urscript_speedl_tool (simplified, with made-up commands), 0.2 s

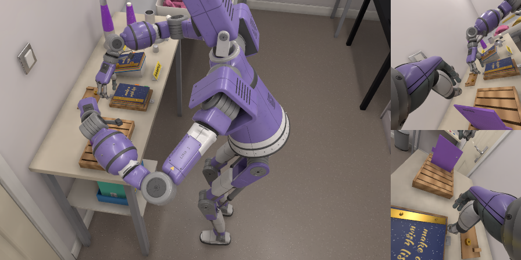R -367 1079 1123, -2 100 0, -47 -1 -88, 47, tips 15 16 125, 24 77 126, 6 78 125, -10 40 66. L -365 956 875, -18 89 42, 36 46 -81, 13, tips 15 -33 124, 24 -61 125, 7 -61 125, -10 -40 66. Base. Camera 2012, 1 77 64, 100 -2 0

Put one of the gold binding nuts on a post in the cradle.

right: speedl(in_tool([-0.081, 0.044, 0.003, 0.02, 0.02, 0.62]), a=5)
right: rq_move(164)
right: set_thumb([0.000, 0.012, 0.000])
right: set_index([0.000, 0.000, 0.000])
right: set_middle([0.000, -0.017, 0.000])
right: set_ring([0.000, 0.000, 0.000])
left: speedl(in_tool([0.000, 0.000, 0.000, 0.00, 0.00, 0.00]), a=5)
left: rq_move(220)
left: set_thumb([0.000, 0.000, 0.000])
left: set_index([0.000, 0.000, 0.000])
left: set_middle([0.000, 0.000, 0.000])
left: set_ring([0.000, 0.000, 0.000])
set_base([0.000, 0.000, 0.00])
